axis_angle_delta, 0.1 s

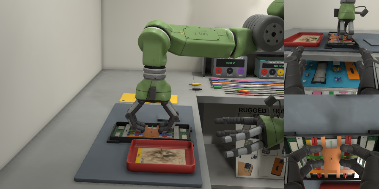R 483 -55 11, 2 0 -100, -100 0 -2, 35, tips 18 -26 129, 18 25 128, -18 25 128, -18 -25 128. L 300 4 28, 99 1 -17, 1 -100 0, 126, tips 18 74 147, 18 -74 147, -18 -74 146, -18 74 147. Base. Camera 428 1026 379, 7 -97 -24, -100 -8 1

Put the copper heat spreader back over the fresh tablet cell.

right position: -0.4 -0.2 -1.4; rotation: -0.44 0.90 -0.04 0.8; gripper: 2.0; thumb: 0.0 0.2 0.0; index: 0.0 -0.6 0.0; middle: 0.0 -0.6 0.0; ring: 0.0 0.6 -0.1
left position: 0.1 0.0 0.0; rotation: -0.15 0.99 0.00 0.2; thumb: 0.0 0.0 0.0; index: 0.0 0.1 0.0; middle: 0.0 0.0 0.0; ring: 0.0 0.0 0.1
base: 0.0 0.0 0.0
